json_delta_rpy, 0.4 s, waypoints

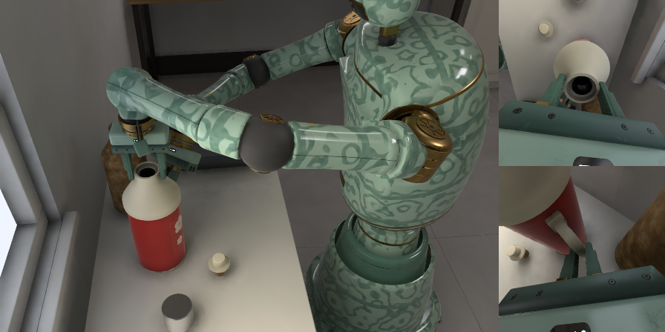R 621 58 840, 38 58 -72, 84 -54 0, 13. L 626 160 993, 0 0 -100, 100 -1 0, 56. Base. Camera 440 942 1688, -3 -75 -66, -100 4 0

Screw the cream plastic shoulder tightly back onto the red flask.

{"right": {"position": {"x": 0.8, "y": -0.5, "z": -0.4}, "rotation": {"roll": -0.1, "pitch": -0.3, "yaw": -0.1}, "grip": 0.00}, "left": {"position": {"x": -0.7, "y": 1.0, "z": -4.7}, "rotation": {"roll": 0.5, "pitch": 0.5, "yaw": -3.1}, "grip": 0.42}, "base": {"forward": -0.1, "left": 0.2, "turn_left": 0.0}}
